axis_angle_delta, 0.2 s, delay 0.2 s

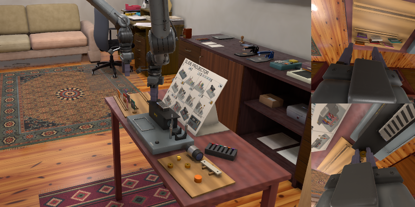R 261 80 122, 0 0 -100, -74 -67 0, 20. L 267 399 171, 0 0 -100, -27 -96 0, 59. Base. Camera -540 -1175 718, 50 77 -39, 84 -54 1

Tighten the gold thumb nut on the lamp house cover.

right position: 0.0 -0.1 0.0; rotation: 0.00 0.00 -1.00 35.8; gripper: 0.0
left position: 0.0 -0.1 0.0
base: 0.0 0.0 0.0
